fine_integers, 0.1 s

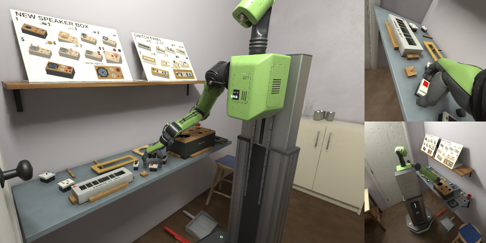R 313 -365 794, 0 0 -100, 76 -65 0, 57, tips 15 11 124, 24 83 126, 6 83 125, -10 41 66. Base. Camera 726 452 1271, -57 -78 -25, -81 58 3
31341,-36463,79397,-28533,-13131,-7,5717,1507,1085,12446,2391,8323,12564,603,8281,12538,-1020,4058,6629,0,0,0

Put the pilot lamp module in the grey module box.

31349,-36489,79387,-28537,-13116,-4,4587,1507,1885,12446,2391,7523,12564,603,7481,12538,-999,4012,6662,-1,0,0
